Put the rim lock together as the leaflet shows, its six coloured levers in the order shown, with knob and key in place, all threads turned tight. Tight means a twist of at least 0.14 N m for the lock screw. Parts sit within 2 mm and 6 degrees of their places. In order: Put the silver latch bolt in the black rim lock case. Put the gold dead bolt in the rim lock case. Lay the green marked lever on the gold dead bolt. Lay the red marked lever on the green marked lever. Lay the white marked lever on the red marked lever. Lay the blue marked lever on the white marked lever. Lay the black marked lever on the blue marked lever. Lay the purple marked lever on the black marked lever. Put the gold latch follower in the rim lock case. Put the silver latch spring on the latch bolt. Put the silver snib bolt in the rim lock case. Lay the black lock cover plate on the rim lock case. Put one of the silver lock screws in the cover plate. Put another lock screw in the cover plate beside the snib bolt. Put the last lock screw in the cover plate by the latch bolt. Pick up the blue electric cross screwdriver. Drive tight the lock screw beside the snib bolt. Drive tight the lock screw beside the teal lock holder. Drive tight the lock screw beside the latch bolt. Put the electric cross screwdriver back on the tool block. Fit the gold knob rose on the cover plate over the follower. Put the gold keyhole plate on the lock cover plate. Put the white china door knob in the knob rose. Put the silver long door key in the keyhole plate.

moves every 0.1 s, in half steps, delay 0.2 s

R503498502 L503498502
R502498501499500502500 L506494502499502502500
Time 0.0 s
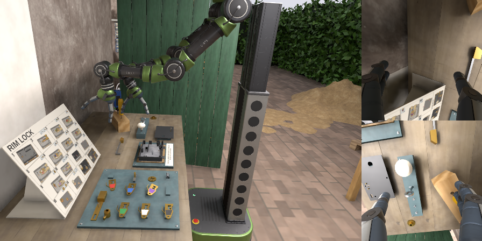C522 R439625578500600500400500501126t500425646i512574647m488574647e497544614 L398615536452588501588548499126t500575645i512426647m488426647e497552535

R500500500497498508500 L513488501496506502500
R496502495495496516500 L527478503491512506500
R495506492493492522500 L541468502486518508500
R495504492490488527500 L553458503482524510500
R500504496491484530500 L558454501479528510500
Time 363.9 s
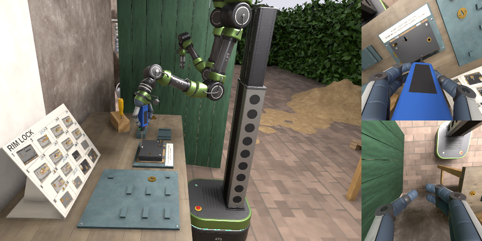C522 R505581738501600500508500400016t500483646i512516647m488516646e558582683 L461613510498600501448500415035t500526644i512473646m488474646e547581558

L502508501
L502508501
hold
hold
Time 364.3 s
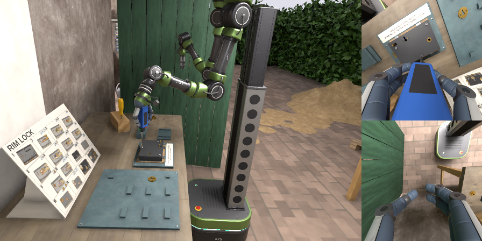C522 R506581739501600500508500400016t500483646i512516647m488516646e558582683 L461614510498600501448500415035t500526644i512473646m488474646e547581558

hold
hold
L503508499
hold
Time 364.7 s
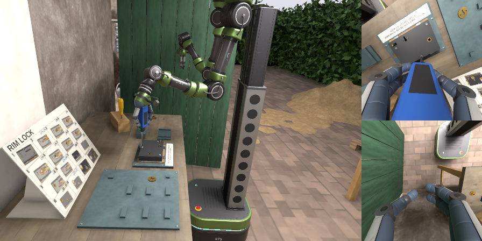C522 R505581739501600500508500400016t500483646i512516647m488516646e558582683 L461614510498600501448500414035t500526644i512473646m488474646e547581558

hold
hold
L503510499
hold
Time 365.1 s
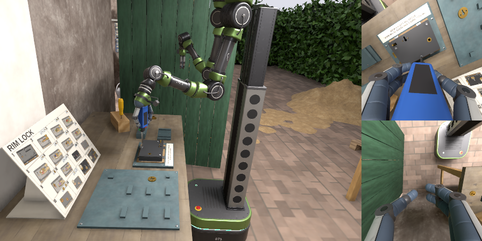C522 R505581739501600500508500400016t500483646i512516647m488516646e558582683 L461614510498600501448500414035t500526644i512473646m488474646e547581558

L503514499
hold
L502516501
hold
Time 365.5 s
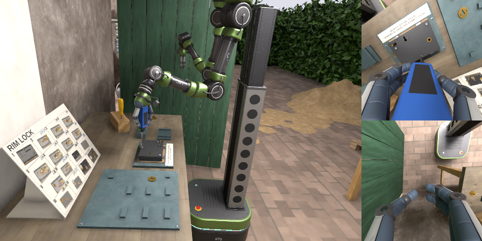C522 R506581739501600500508500400016t500483646i512516647m488516646e558582683 L461614510498600501448500414035t500526644i512473646m488474646e547580558

L503516499
L503516499
hold
L503516499
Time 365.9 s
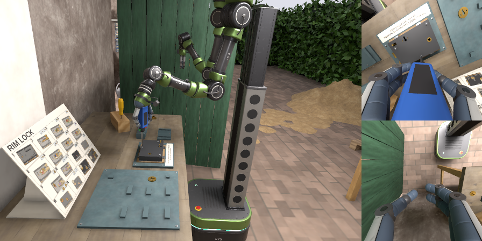C522 R506581739501600500508500400016t500483646i512516647m488516646e558582683 L460614510498600500448499414035t500526644i512473646m488474646e547580558

hold
L503516499
hold
hold
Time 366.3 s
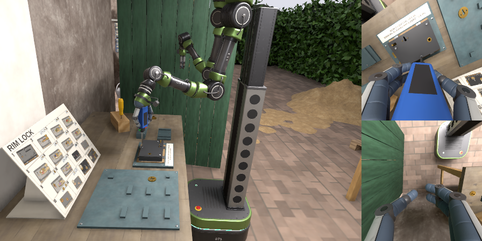C522 R506581739501600500508500400016t500483646i512516647m488516646e558582683 L460614510498600500448499414035t500526644i512473646m488474646e547581558

L503516499
hold
hold
hold
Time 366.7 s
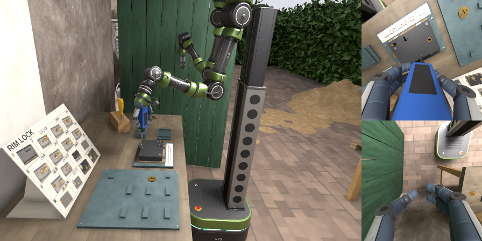C522 R506581739501600500508500400016t500483646i512516647m488516646e558582683 L460614510498600500448500414035t500526644i512473646m488474646e547581558

L503516499
hold
hold
hold
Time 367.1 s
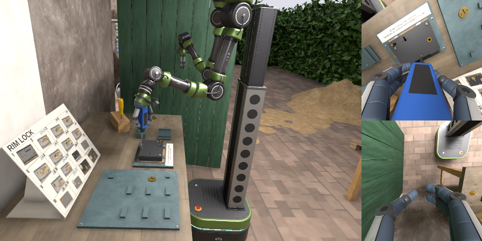C522 R506581739501600500508500400016t500483646i512516647m488516646e558582683 L460615510498600500448500414035t500526644i512473646m488474646e547581558

L503516499
hold
hold
hold
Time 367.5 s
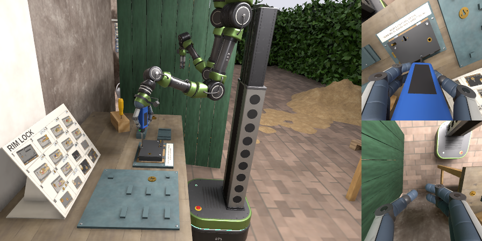C522 R506581739501600500508500400016t500483646i512516647m488516646e558582683 L460615510498600500449499414035t500526644i512473646m488474646e547581558

hold
hold
hold
hold
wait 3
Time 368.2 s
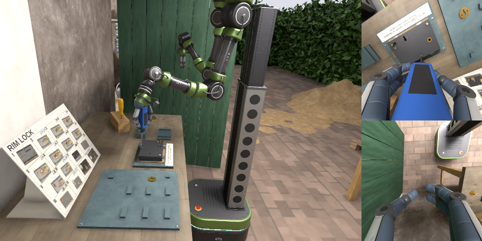C522 R506581739501600500508500400016t500483646i512516647m488516646e558582683 L460615510498600501449500414035t500526644i512473646m488474646e547580558

hold
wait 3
L503514499500500500500
L503512499500498500500
L503508499500492500500
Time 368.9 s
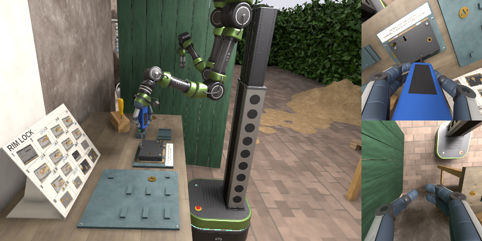C522 R506581739501600500508500400016t500483646i512516647m488516646e558582683 L460615510498600500449500414035t500526644i512473646m488474646e547580558

L503504499502490501500
L503498499502490501500
L503492499502492501500
L503484499500494500500
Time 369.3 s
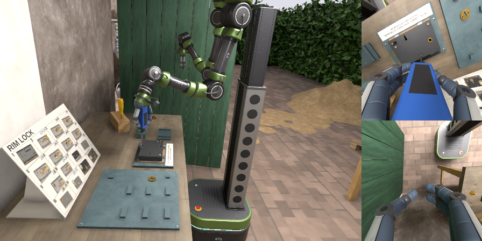C522 R505581739501600500508500400016t500483646i512516647m488516646e558582683 L460615510498600501453500412035t500526644i512473646m488474646e546580558

L503474499
L504466500
L503462502
L502460501
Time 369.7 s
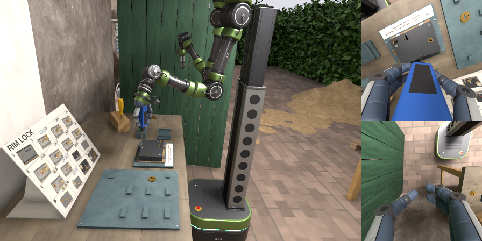C522 R505581738501600500508500400016t500483646i512516647m488516646e558582683 L461612510499600501456500410035t500526644i512473646m488474646e546580557

L502460501
L501460498
L502460501
L498462503
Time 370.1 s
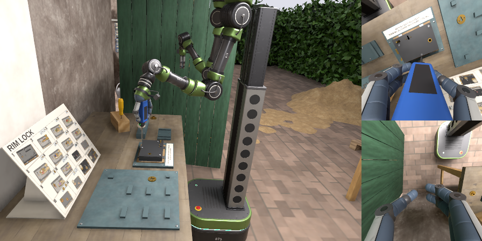C522 R505581738501600500508500400016t500483646i512516647m488516646e558582683 L460605510498600501456500410035t500526644i512473646m488474646e544580557

L494464510500502500500
L474470526500506500500
L455478545500510500500
L432486565500514500500
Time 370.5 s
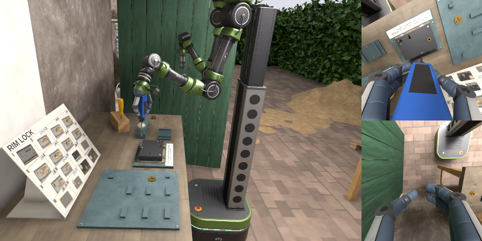C522 R505581738501600500508500400016t500483646i512516647m488516646e558582683 L459599511498600501455500411035t500526644i512473646m488474646e541579556

L416492579500518500500
L408496588502520501500
L405496589502520501500
L405496589501520503500
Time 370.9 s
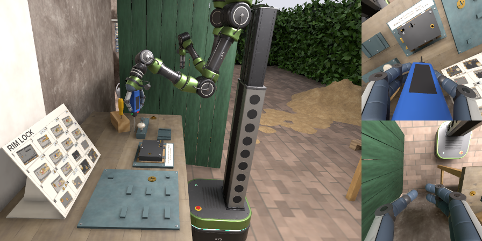C522 R505581738501600500508500400016t500483646i512516647m488516646e558582683 L445598523499600501446500416035t500526644i512473646m488474646e533576558

L407496590501520503500m500527490
L407496590499520502500
L407496590500520500500
L407496590502520501500
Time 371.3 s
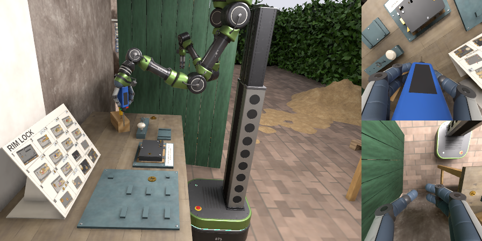C522 R505581738501600500508500400016t500483646i512516647m488516646e558582683 L428598539499600501437500423035t500526644i512473646m488474646e522571561

L405496589502520501500
L405496589501520503500
L407494590501518503500
L417494592501518503500
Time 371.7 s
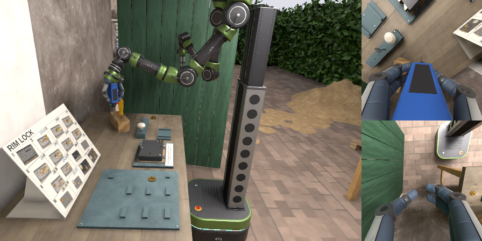C522 R505581739501600500508500400016t500483646i512516647m488516646e558582683 L412599554499600501428500431035t500526644i512473646m488474646e509563566

L431494596501518503500
L462496604501518503500
L490496612501518503500
L516496620502516501500
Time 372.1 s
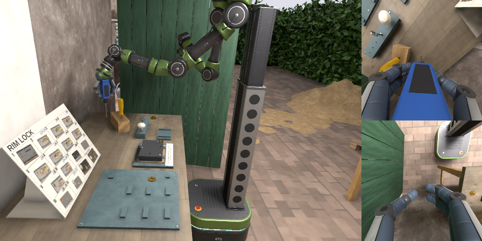C522 R505581739501600500508500400016t500483646i512516647m488516646e559582683 L399598571499600501421500439035t500526644i512473646m488474646e499554573

L528494623500516500500
L535496623500514500500
L536500618500514500500
L530508598502512501500
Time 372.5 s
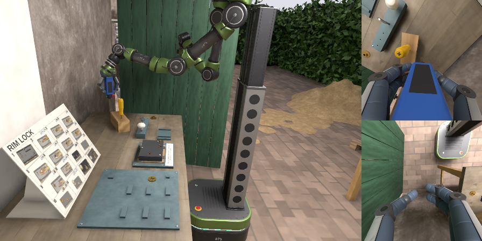C522 R505581739501600500508500400016t500483646i512516647m488516646e559582683 L402598592499600501415500447035t500526644i512473646m488474646e501555581

L523518572502508501500
L515530540
L508534517500502500500
L505530503
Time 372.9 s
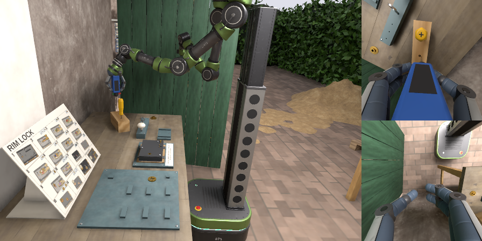C522 R505581739501600500508500400016t500483646i512516647m488516646e559582683 L406601606498600501413499452035t500526644i512473646m488474646e504556587

L504522498
hold
hold
L502498497
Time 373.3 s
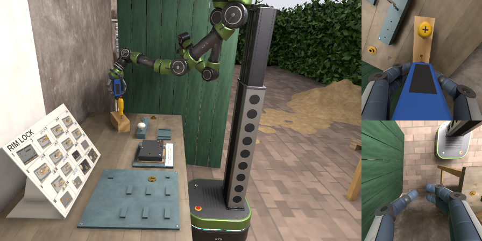C522 R505581739501600500508500400016t500483646i512516647m488516646e559582683 L406606607499600501412500452035t500526644i512473646m488474646e504557587

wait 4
L503496499
hold
hold
L504498498
L504500498502502501500
L504506498
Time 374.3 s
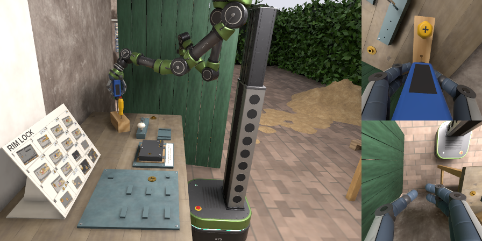C522 R505581739501600500508500400016t500483646i512516647m488516646e559582683 L406607607499600501412499452035t500526644i512473646m488474646e504557587

L503512499
L503526499
L503538499
L504552498
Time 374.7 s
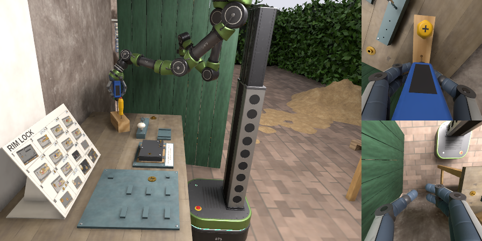C522 R505581739501600500508500400016t500483646i512516647m488516646e559582683 L406609607498600502412500453035t500526644i512473646m488474646e505557587

L504558498
L504556498
L504548498
L503532499
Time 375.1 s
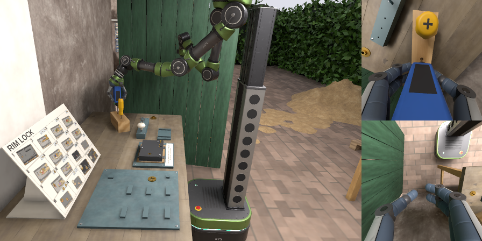C522 R505581739501600500508500400016t500483646i512516647m488516646e559582683 L406619607499600502412500453035t500526644i512473646m488474646e505557587

L504518498
hold
hold
hold
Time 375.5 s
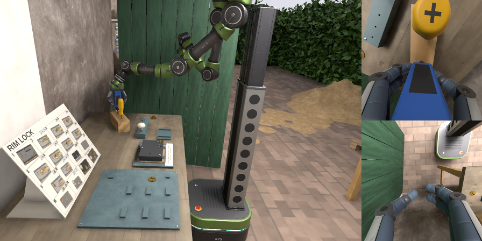C522 R505581739501600500508500400016t500483646i512516647m488516646e559582683 L406624607498600502412499453035t500526644i512474646m488474646e504556587

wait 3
L502496497
hold
hold
Lt500483495i500513497m500514496
Lt500501500i500501500m500501500
Lt500501500i500499500m500499500
Lt500502500i500497500m500497500
Lt500502500i500496500m500496500
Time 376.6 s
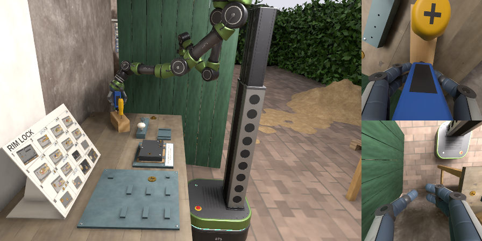C522 R505581739501600500508500400016t500483646i512516647m488516646e559582683 L406624607498600502412500453039t500529645i512472647m488472647e504557587

L504498498t500508500i500492500m500492500
Lt500509500
L504500498t500507500
Lm500497500
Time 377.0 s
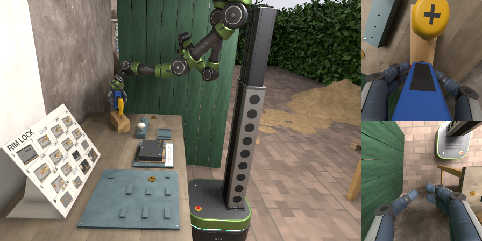C522 R505581739501600500508500400016t500483646i512516647m488516646e559582683 L406624607498600502412499453052t500535645i512466647m488466647e504557587

Lt500501501
Li500499500
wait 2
L504486498
L504472498
L501448498
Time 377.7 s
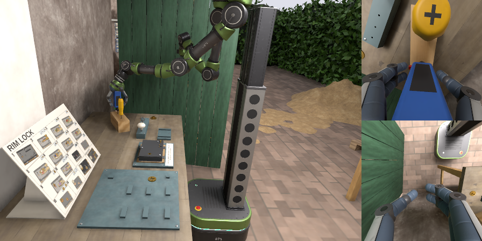C522 R505581739501600500508500400016t500483646i512516647m488516646e559582683 L406624607498600502412499453057t500538646i512463646m488463647e505557587

L501428498
L501412498
L504404498
L504404498
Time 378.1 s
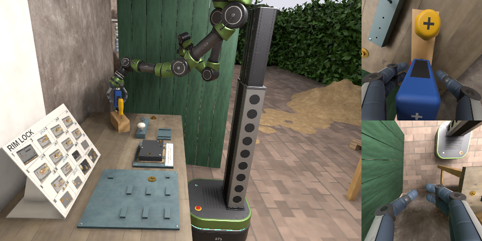C522 R505581739501600500508500400016t500483646i512516647m488516646e559582683 L406615607498600502412499453057t500538646i512463646m488463647e505557587

L503410499
L501428498
L501448498
L502470497
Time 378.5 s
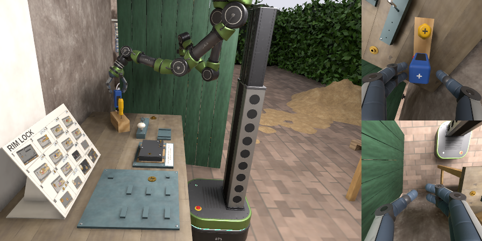C522 R505581739501600500508500400016t500483646i512516647m488516646e559582683 L406599607498600502412499453058t500538646i512463646m488463647e504556587

hold
L504494498
hold
hold
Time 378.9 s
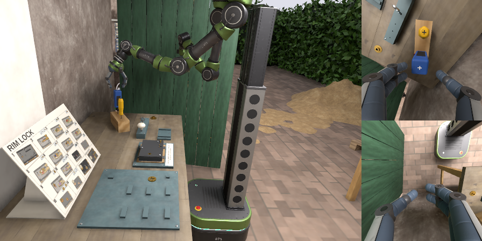C522 R505581739501600500508500400016t500483646i512516647m488516646e559582683 L406594607498600502412499453058t500538646i512463646m488463647e504556587

hold
Lt500502501i500498501m500498501
Lt500511502i500489502m500489502
Lt500521502i500477502m500476502
Lt500528500i500472500m500472500
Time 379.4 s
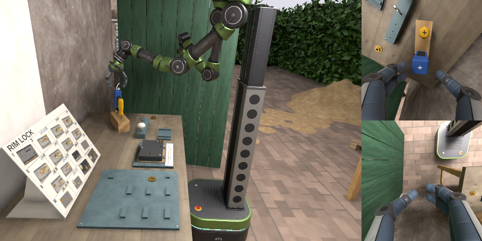C522 R505581739501600500508500400016t500483646i512516647m488516646e559582683 L406594607498600502412499453063t500541647i512460647m488460648e504556587

Lt500525498i500473498m500474498
Lt500518497m500483497
Lm500491498
hold
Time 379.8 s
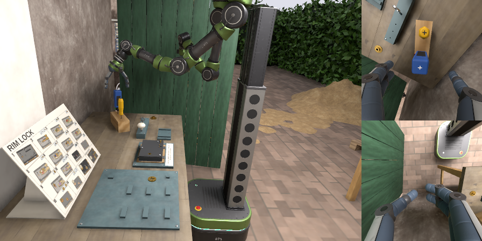C522 R505581739501600500508500400016t500483646i512516647m488516646e559582683 L406594607498600502412499453124t500571646i512429647m488430647e504556587

hold
L506498502t500491500i500508500m500509500
L513498506t500488500i500512500m500512500
L526498512t500488500m500512500
L537500519t500489499i500510499m500511499
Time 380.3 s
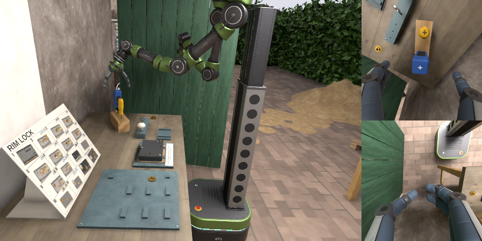C522 R505581739501600500508500400016t500483646i512516647m488516646e559582683 L407594607498600502412499453116t500567646i512434647m488434647e504556587

L544500524t500489500i500510500m500511500
L548502529498498499500t500488500i500511500m500512500
L548500529t500488500i500512500m500512500
L548502529t500488496i500511498m500512496
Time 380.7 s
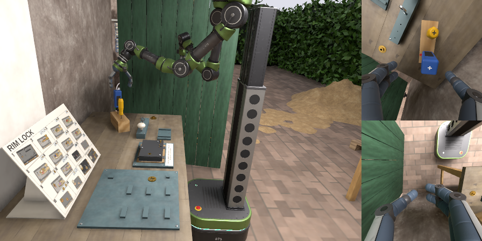C522 R505581739501600500508500400016t500483646i512516647m488516646e559582683 L413594611498600502412499452090t500554646i512446647m488447647e509560589

L548500526500498500500t500488491i500511493m500512491
L549502527500498500500t500487484i500512487m500513484
L549500527t500491490i500510490m500507492
L549500527498498499500t500494499i500505499m500504500
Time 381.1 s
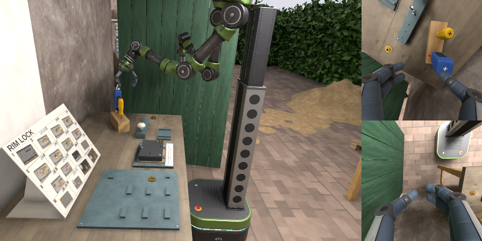C522 R505581739501600500508500400016t500483646i512516647m488516646e558582683 L421595617498600501413499451058t500538637i512462641m488464638e514563590

L548500529t500498497i500501497m500501497
L549506527500498500500t500496498i500503499m500503498
L548518529500498500500t500487493i500510496m500509495
L548532526t500500498i500501496m500500498
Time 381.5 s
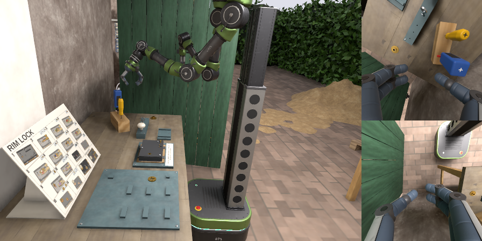C522 R505581739501600500508500400016t500483646i512516647m488516646e558582683 L429595622498600501413499450047t500532632i512467635m488469633e519566591

L549550527500498500500i500500496m500499498
L548564526
L549574527500498500500
L549578527
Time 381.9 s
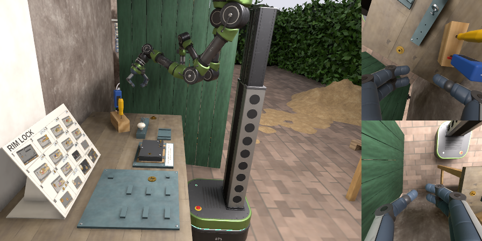C522 R505581739501600500508500400016t500483646i512516647m488516646e558582683 L437603627498600500414498449044t500531629i512470631m488470631e525570592

L548580529499498502500t500501500
L549580527
L549578527499498502500
L549578527
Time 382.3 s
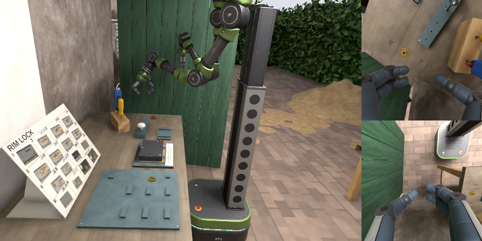C522 R505581739501600500508500400016t500483646i512516647m488516646e558582683 L445617632498600500414498448045t500532629i512469631m488469631e532573591

L546578528500498500500
L548578526
L545578526500498500500
L543580523
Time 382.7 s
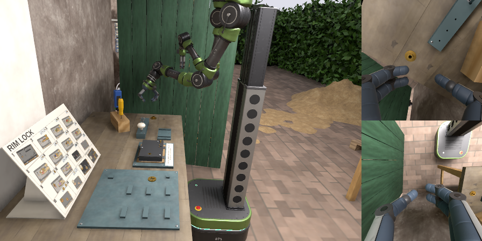C522 R505581739501600500508500400016t500483646i512516647m488516646e558582683 L453630637498600499415497448046t500532629i512469631m488469631e536574591

L534582517
L524580511
L513566506
L506548502
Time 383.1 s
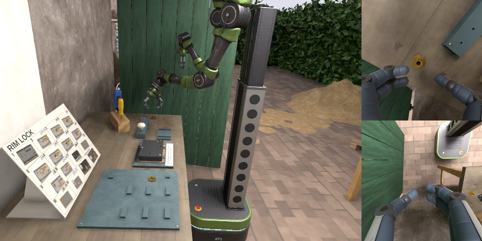C522 R505581739501600500508500400016t500483646i512516647m488516646e558582683 L459645640498600499415497447046t500532629i512469631m488469631e538575592

L503526499
hold
L501502498
hold
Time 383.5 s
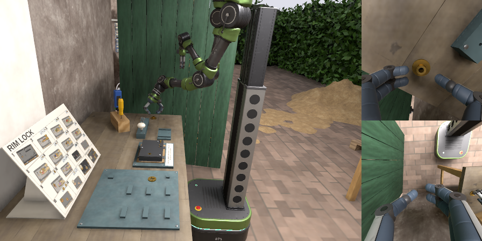C522 R505581739501600500508500400016t500483646i512516647m488516646e558582683 L460651641498600499415497447046t500532629i512469631m488469631e537574594

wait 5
L501498498
hold
hold
L501504498
L501510498
L501520498
L501528498
